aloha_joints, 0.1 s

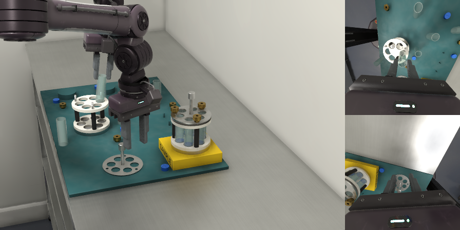R joints 123 60 -133 107 -72 11 23, 450 -334 132, -1 0 -100, -94 -34 1, 35. L joints 115 7 -115 91 -69 31 82, 445 -8 173, -14 0 -99, 99 -1 -14, 25. Torso joints 822. Base. Camera 173 -1420 748, 29 85 -44, 95 -32 0
[2.001, 0.125, -2.002, 1.594, -1.203, 0.549, 1.434, 0.22, 2.146, 1.053, -2.326, 1.871, -1.263, 0.192, 0.394, 0.32, 0.822, 0.000, 0.000, 0.000]

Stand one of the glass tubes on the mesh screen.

[1.999, 0.132, -2.001, 1.605, -1.196, 0.531, 1.440, 0.14, 2.146, 1.053, -2.326, 1.871, -1.263, 0.191, 0.394, 0.32, 0.822, 0.000, 0.000, 0.000]
